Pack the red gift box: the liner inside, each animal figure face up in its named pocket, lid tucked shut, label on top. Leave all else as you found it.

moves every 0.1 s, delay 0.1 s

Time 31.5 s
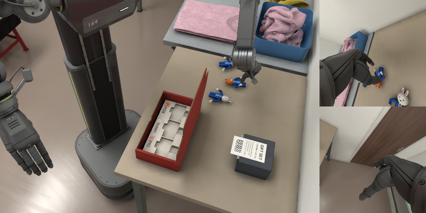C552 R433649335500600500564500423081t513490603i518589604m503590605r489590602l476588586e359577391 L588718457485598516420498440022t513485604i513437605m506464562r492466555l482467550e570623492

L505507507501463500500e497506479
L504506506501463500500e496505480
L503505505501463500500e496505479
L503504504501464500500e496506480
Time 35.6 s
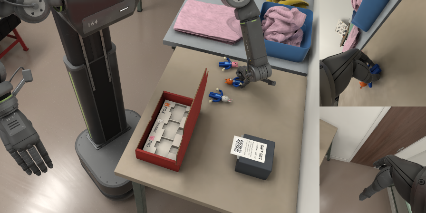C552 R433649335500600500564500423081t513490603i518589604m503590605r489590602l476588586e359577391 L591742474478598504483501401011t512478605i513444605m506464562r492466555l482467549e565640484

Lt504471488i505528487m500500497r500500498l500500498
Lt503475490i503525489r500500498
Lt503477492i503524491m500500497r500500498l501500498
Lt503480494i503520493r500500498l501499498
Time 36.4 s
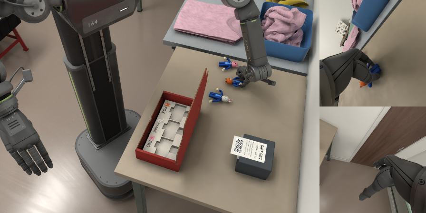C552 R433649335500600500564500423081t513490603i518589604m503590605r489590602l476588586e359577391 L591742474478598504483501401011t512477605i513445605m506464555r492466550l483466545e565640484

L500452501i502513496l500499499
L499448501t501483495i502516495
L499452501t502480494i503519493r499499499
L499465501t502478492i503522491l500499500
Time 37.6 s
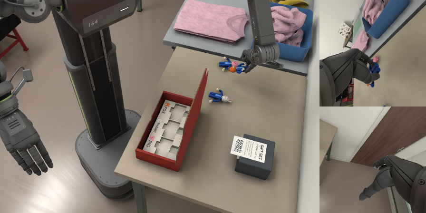C552 R433648335500600500564500423081t513490603i518589604m503590605r489590602l476588586e359577391 L591719474478597504483500401010t512477604i514445605m506463553r491464547l482465543e571623495

R499472501
R499472502
R499480502
hold
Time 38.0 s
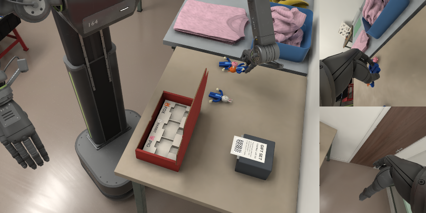C552 R433640336500600500564500423081t513490603i518589604m503590605r489590602l476588586e358575393 L591719474478597504483500401010t512477604i514445605m506463553r491464547l482465543e570623495

hold
hold
hold
hold
Lt505472488
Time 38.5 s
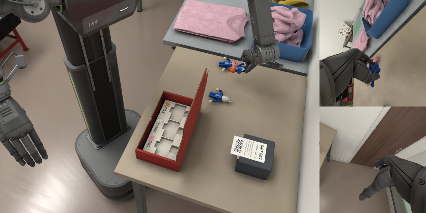C552 R433639335500600500564500423081t513490603i518589604m503590605r489590602l476588586e358575394 L591719474478597504483500401010t512477604i514445605m506463553r491464547l482465543e570623495

R499499501
R499499502
hold
R498499502
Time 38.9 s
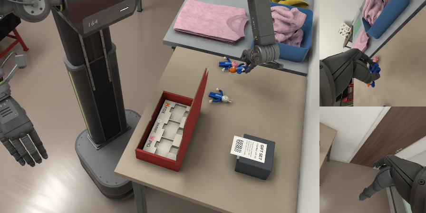C552 R433638336500600500564500423081t513490603i518589604m503590605r489590602l476588586e358575394 L591719474478597504483500401010t513477604i514445605m506463553r491464547l482465543e570623495

hold
hold
hold
hold
B500500502
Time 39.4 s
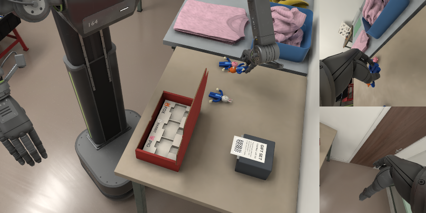C552 R433638336500600500564500423081t513490603i518589604m503590605r489590602l476588586e357575395 L591719474478597504483500401010t513477604i514445605m506463553r491464547l482465543e570623495

B498498509
B496496520
B494494531
B492492540
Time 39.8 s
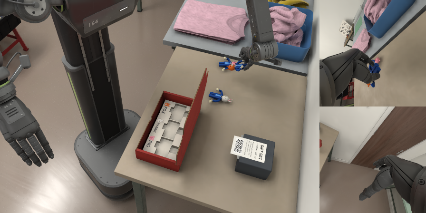C552 R437638336500600500567500426081t513490603i518589604m503590605r489590602l476588586e359575392 L590720480478597503487500401010t513477604i514445605m506463553r491464547l482465543e569623498

R499499501 Lt503475490i503525489 B490489548
Lt502484495i501517494m500499499 B489488557
Lt502488497i501513496 B488487564
B487485570
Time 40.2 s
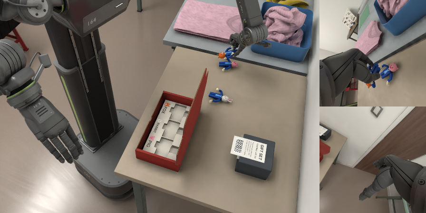C552 R452638337500600500577500437081t513490603i518589604m503590605r489590602l476588586e366575382 L581719503478597500502500400011t514477604i512445605m506462552r491464547l482465543e559623516

Lt501486496 B486484574
B485483578
L498499500 B485483580
B485483581
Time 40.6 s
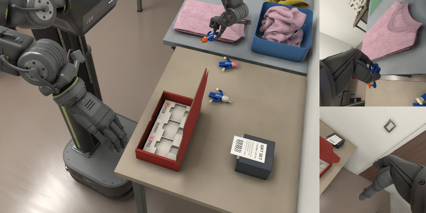C552 R475638342500600500590500456081t513490603i518589604m503590605r489590602l476588586e380575367 L563720534478597495525500403012t515478604i513445605m506462552r491464547l482465543e538623541

Lt500486496 B485483580
B486484577
B486485574
B487485569
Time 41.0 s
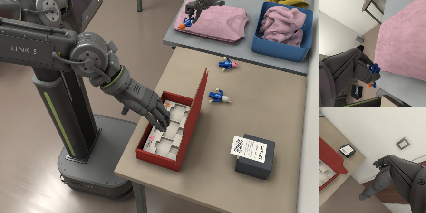C552 R496638354500600500598500478081t513490603i518589604m503590605r489590602l476588586e398575355 L536719560480597490547500412012t514478604i513445605m506462552r491464547l482465543e511623562

Lt499486496 B488486563
B490488555
B491491547
B492493538
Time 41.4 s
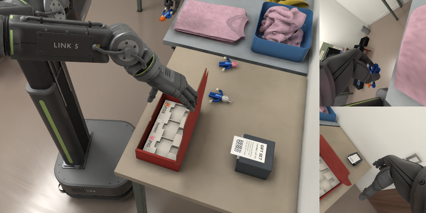C552 R510638365500600500600500496081t513490603i518589604m503590605r489590602l476588586e415575349 L512719576482597486562500422012t513478604i513444605m506462552r491464547l482465543e486623573

B494494529
B497496518
B499498508
hold
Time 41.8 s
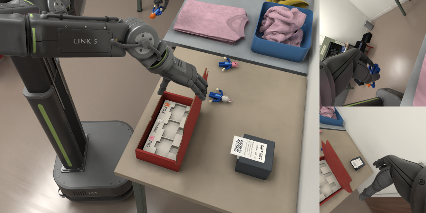C552 R515638371500600500600500504081t513490603i518589604m503590605r489590602l476588586e423575347 L501719581483597485568500427012t513478604i513444605m506462552r491464547l482465543e473623577

hold
hold
hold
hold
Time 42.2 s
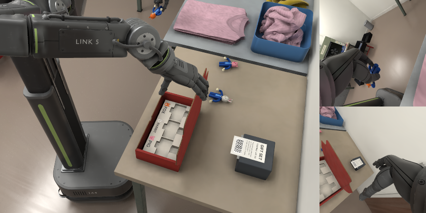C552 R515638371500600500600500504081t513490603i518589604m503590605r489590602l476588586e423575347 L502720581483597485568500427012t513478604i513444605m506462552r491464547l482465543e473623577

R499502500 L499502500
R499508500e502509500 L499508500e501509499
R499516500e501517500 L499515500e501516499
R499523500e501525500 L499523500e500524500
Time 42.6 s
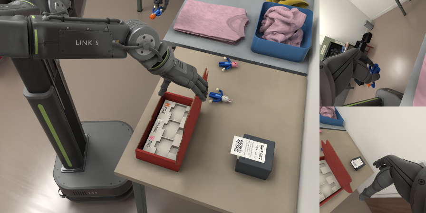C552 R515640371500600500600500504081t513490603i518589604m503590605r489590602l476588586e423575347 L502721581483597485568500427012t513478604i513444605m506462552r491464547l482465543e473624577

R499528500e501528499 L499528500e501529499
R499533500e503529499 L499533500e502533497
R498532500e502529499 L499531500e502531498
R498529500e502528499 L499529500t499487497i502514496e501530499
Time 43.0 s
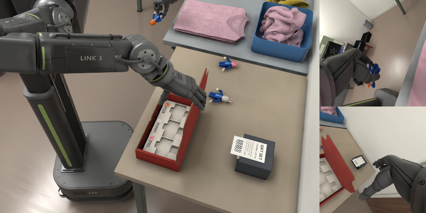C552 R515650371500600500600500504081t513490603i518589604m503590605r489590602l476588586e423584347 L502731581483597485568500427012t513478604i513444605m506462552r491464547l482465543e473633577

R498525500e501526500 L499525500e500527500
R499525500e501526500 L499525500e501526499
R499525500e501527500 L499526500e501527499
R499526500e501528500 L499526500t502486496e501527499
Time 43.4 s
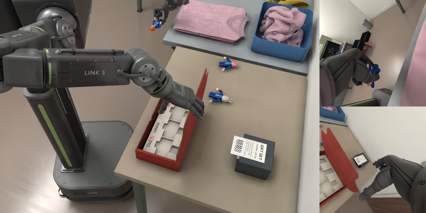C552 R515659371500600500600500504081t513490603i518589604m503590605r489590602l476588586e423593347 L502740581483597485568500427012t511478605i513445605m506462552r491464547l482465543e473642577

R499527500e501528500 L499527500e500528500
R499528500e501528500 L499527500e500529500
R498527500e501529500 L499527500e500529500
R498527500e501529499 L499527500e501529499
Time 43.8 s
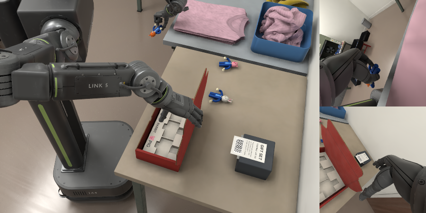C552 R515668371500600500600500504081t513490603i518589604m503590605r489590602l476588586e423602347 L502749581483597485568500427012t511478604i513445605m506462552r491464547l482465543e473651577

R499526500e501527499 L499526500e501527499
R499524500e501526500 L499523500e500525500
R499518500e500524501 L499518500e499521502
R499511500e499517501 L499511500e499514502
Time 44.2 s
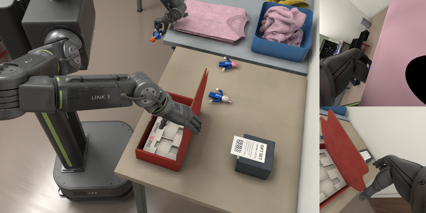C552 R515677371500600500600500504081t513490603i518589604m503590605r489590602l476588586e423611347 L502758581483597485568500427012t511478604i513445605m506462552r491464547l482465543e473660577

hold
hold
hold
L498496487500495500500e507494495
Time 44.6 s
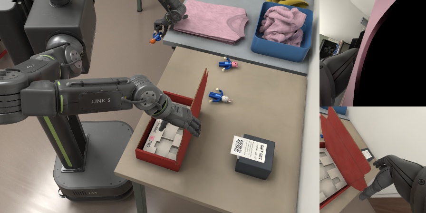C552 R515679371500600500600500504081t513490603i518589604m503590605r489590602l476588586e423615347 L501760581483597485568500427012t511478604i513445605m506462552r491464547l482465543e472664577

L497490472500489500500e510489493
L496483455500482500500e515481489
L496478445501477500500t502484496i502515495e515478488
L499474438501474500500t503481495i503518494e516479487
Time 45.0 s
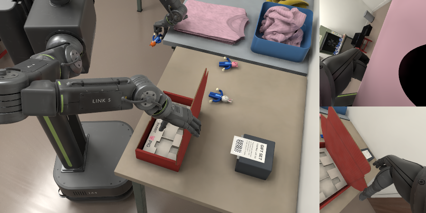C552 R515679371500600500600500504081t513490603i518589604m503590605r489590602l476588586e423615347 L501757571486598483577500436012t511478604i512445605m506462552r491464547l482465543e475660576

L503471435500473500500t503480493i504521492e515480485
L509469432500473501500t503478491i505525491
L512470431500473502500t503478489i505529488
R502502497 L516470429501474502500t501481489i498536485
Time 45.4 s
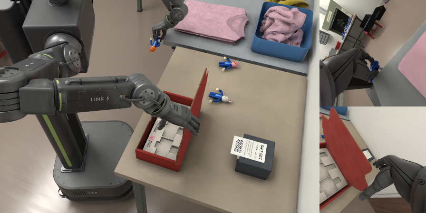C552 R514678372500600500600500504081t513490603i518589604m503590605r489590602l476588586e424615347 L500747552493598480593500463003t513465602i525436607m506462552r491464547l482465543e478653573

L513471431501474503500t506481490i493533487
L510470434500473501500t507475488i501530488
L507470436500473500500t506474488e512488484
L508472436500473500500t506473488i500527489e513489482
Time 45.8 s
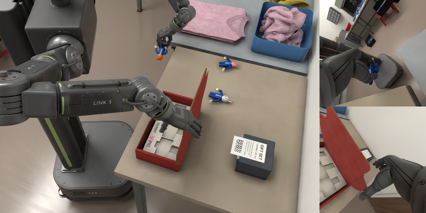C552 R515679371500600500600500504081t513490603i518589604m503590605r489590602l476588586e423615347 L506738529497598480600501492008t509473603i518442606m506462552r491464547l482465543e483650567

L510473434500473501500e514488479
L511476432500472501500
L510477432499472500500
L508479432499472500500e511498482
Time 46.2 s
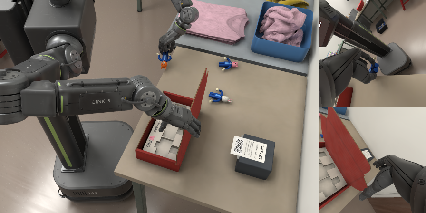C552 R515679371500600500600500504081t513490603i518589604m503590605r489590602l476588586e423615347 L509730507503598482597501523007t506472602i519443606m506462552r491464547l482465543e487646561

L507480432499472500500e512500480
L506483431500473500500e513499476
R499499501 L505485429500473500500e514496471
L504489428500473500500e515493464
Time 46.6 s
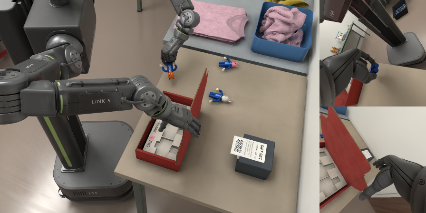C552 R515679371500600500600500504081t513490603i518589604m503590605r489590602l476588586e423615347 L512724485508598485585501552007t505472602i519443606m506462552r491464547l482465543e491644554

L502491428499472500500e514489460
L501494428499472499500e513488455
L499497428499472499500e512489450
L497501429499473499500t509474488i498526489e510492447
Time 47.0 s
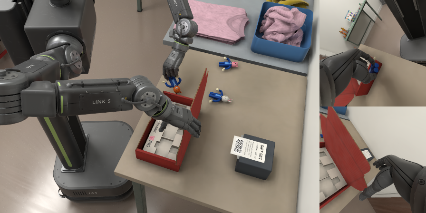C552 R515679371500600500600500504081t513490603i518589604m503590605r489590602l476588586e423615347 L514721461513599489565500576007t506472602i519443606m506462552r491464547l482465543e496641541

L495504430499473499500e507491442
L494505439499477499500t507476489
L494504451499481499500t506476490i502529488
L495503469
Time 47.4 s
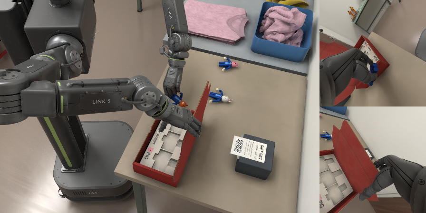C552 R515679371500600500600500504081t513490603i518589604m503590605r489590602l476588586e423615347 L513723439515599494541499591009t508474603i513442606m506462552r491464547l482465543e499637522

L497501485499494499500t504473488
Lt503473488i500526490
hold
hold
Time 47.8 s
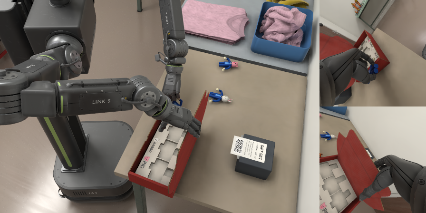C552 R515679371500600500600500504081t513490603i518589604m503590605r489590602l476588586e423615347 L512723434516598495533500594007t502472602i514443606m506462552r491464547l482465543e498635514

Lt508483494i503522492
Lt508491499i503515496
hold
Li501514496
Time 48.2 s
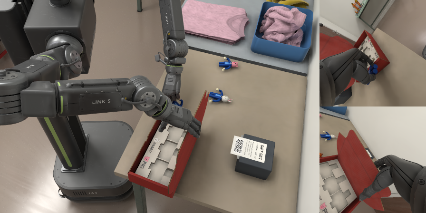C552 R515679371500600500600500504081t513490603i518589604m503590605r489590602l476588586e423615347 L512723433517598494534500594009t502475603i514444606m506462552r491464547l482465543e498635514

Lt505487496
hold
hold
hold
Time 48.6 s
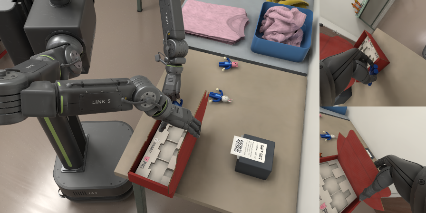C552 R515679371500600500600500504081t513490603i518589604m503590605r489590602l476588586e423615347 L512723433517598494534500594010t504476603i514444606m506462552r491464547l482465543e498635514

L498495488500501500500e501506493
L496491473500502500500e501509484
L494493455500503500500e501518471
L493497444499504500500e501529462
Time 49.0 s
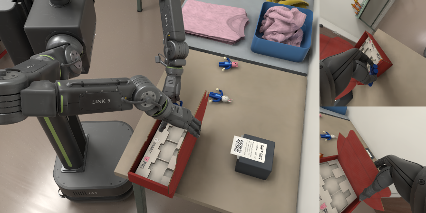C552 R515679371500600500600500504081t513490603i518589604m503590605r489590602l476588586e423615347 L512722428516599494535500594011t505476603i513444606m506462552r491464547l482465543e498636512

L493502445e499532463
L494504454499503500500t502482495i502515495e498532467
L495503472t503479493i503518494m500501501e498522479
Lt503478492i503519493
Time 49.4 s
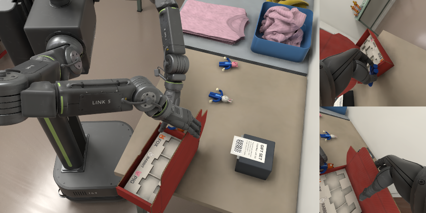C552 R515679371500600500600500504081t513490603i518589604m503590605r489590602l476588586e423615347 L510722411515599494538500592010t504476603i514444606m506462552r491464547l482465543e498645500

L498500497t503481494i501517494
Lt504483495i500516495
Lt506480494i501518494
Lt506484496i502516495
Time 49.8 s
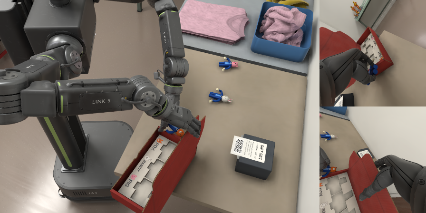C552 R515679371500600500600500504081t513490603i518589604m503590605r489590602l476588586e423615347 L510723409516599493539500592008t501474602i514444606m506463553r491464547l482465543e498647498

Lt507488497i501512496
Lt507485496i501515495
R499495501t500505501i500495501m500494500r500495500l500496502 L501497504t507481494i501517494
R500487500t500511501i500489501m500489500r500489500l500492504 L506493511t505485496i501514496e503502513
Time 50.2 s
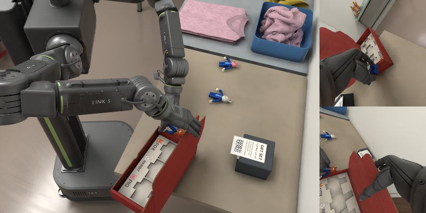C552 R515679371500600500600500504081t513490603i518589604m503589605r489590602l476588586e423615347 L510723409516599493539500592009t503475603i515444606m506463553r491464547l482465543e498647498

R501480500t500511501i500487501m500488500r500488500l500492504 L509490521499499500500t505488497i500512496e506504525
R501475501499499500500t500512500i500488500m500488500r500488500l500494503 L511491530498498499500e508508535
R500474504499498500500t500511500i500489500m500488500r500488500l501492502 L512495541497496498500e507506548
R498474505499496499500t500512500i500489500m500488500r500488500l501489502 L511499552496493496500i501513496e505501555
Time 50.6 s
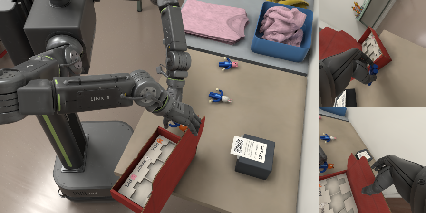C552 R516673371500600500600500504057t513504605i517573606m503574605r490574602l476578591e422614348 L513720416516598492538501593009t503475603i514444605m506463553r491464547l482465543e500648504

R493481512499493499500t500504500i500499500m500499500r500494500 L511502560494492495500t505485496i502515496e501494560
R486493521497488498500t501516498i500492499m500496499r500496500l500493500 L510504564494491495500t505482495i502517495e496488562
R481506529496484498500t500502500i500497500m500497500l500498500 L510505566493491495500t505479493i502519494
R480516533495482497500t500503500i500496500m500497500l500498500 L510505566494490495500t506476491i502521492
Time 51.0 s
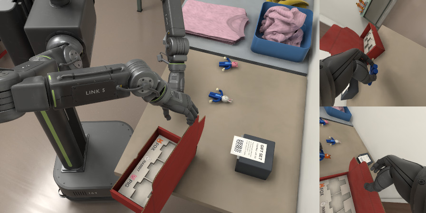C552 R514668375501600498599499514035t513518604i517564605m503567605r490565602l477567592e420615348 L517721435523597488529505596009t503475603i514444606m506463553r491464547l482465543e500646524

R483524532496481497500t500497500i500501500m500498500 L510506566494490495500t507474489i503524490
R486529531496480497500m500499500 L510506566494491495500t508472488i503527488
R490534527496480498500 L510506566493491495500t509473489
R495537524495480498500 L510506566493491495500i503526489
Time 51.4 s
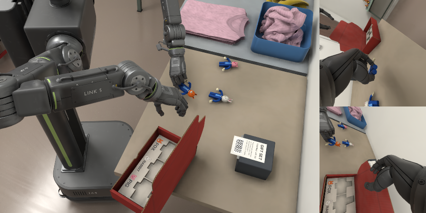C552 R508676385506600493594497535035t513516604i517564605m503564605r490565602l477566592e419618346 L521723457530594483519512598005t498472601i515445605m506463553r491464547l482465543e496642542

R499540520495480497500 L510507565493490495500i501524490
R502541518495480497500 L509509563493490495500
R503542515496480497500 L508515554495492496500t515479494i502521492
R504542514496481497500e527530488 L505524538497495497500t513487498i500513496m500499499
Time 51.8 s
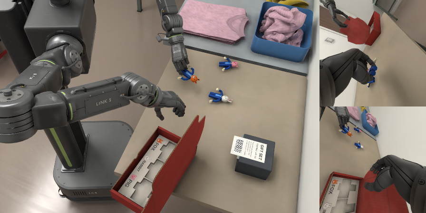C552 R509689391511599489583497556036t513515604i517564605m503564605r490565602l477566592e425624343 L525725478538590479509519598004t496471600i515446605m506463553r491464547l482465543e486649563

R505543512495481497500 L503531522499497498500t514491499i499508497
R506543510495481497500 L501533510
R507541509496482497500 L500529503i499511497
R506537508496483497500 L499522501
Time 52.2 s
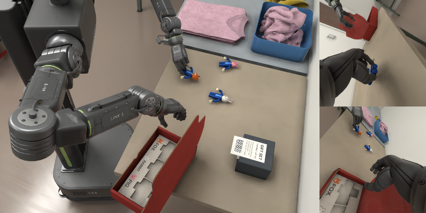C552 R511704395516598487568498573036t513515604i517564605m503564605r490565602l477566592e434635339 L526735485540589479506521598009t504474603i515443606m506462552r491464547l482465543e479662572

R504532507496485498500 L499515500
R503527507497487498500 L499513500t503487497i502514496
R502520505498491498500 L499510500
R500512504499495499500
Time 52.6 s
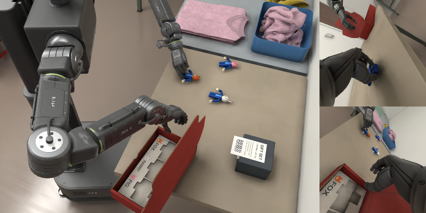C552 R513715398521597487555500584036t513515604i517564605m503564605r490565602l477566592e438652336 L526741485540589479506521598010t505475603i514443606m506462552r491464547l482465543e478668571

hold
R499500501
hold
hold
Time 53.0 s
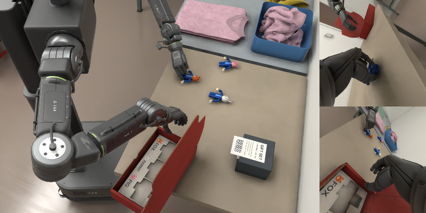C552 R513717398522597487552500585036t513515604i517564605m503564605r490565602l477566592e438658336 L526742485541589479506521598009t505474603i515443606m506462552r491464547l482465543e478669571

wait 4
L499499499
hold
hold
hold
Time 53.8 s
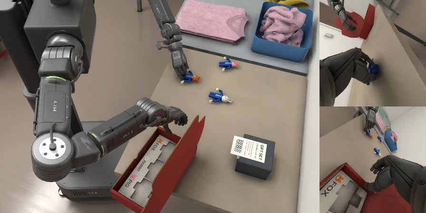C552 R513717398522597487552500585036t513515604i517564605m503564605r490565602l477566592e438658336 L527742485541589479506521598009t505474603i515443606m506462552r491464547l482465543e478669571

R501509498 Lt503491497i500510497
R504518496 Lt501497499i500503499
R506525495499499500500 L499498500t500501500i500499500
R506527495 L498496501t500501500i500499500
R503525497 L495490502t500502500i500498500
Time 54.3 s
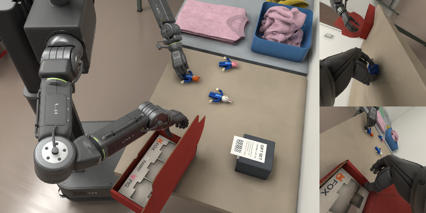C552 R515721397522597487552500585036t513515604i517564605m503564605r490565602l477566592e438663337 L526742485541589479506521598011t504476603i515442606m506462552r491464547l482465543e478669571

R501522498 L492482504t500502500i500498500
R500519500 L492476507501502500500t501506500i500495500m500501502r500501501l500501501
R499518500 L494472510504505501500t505507501i499496500m500501505l500500502
R499512501 L500469517509512503500t506506501r500502505l500501503
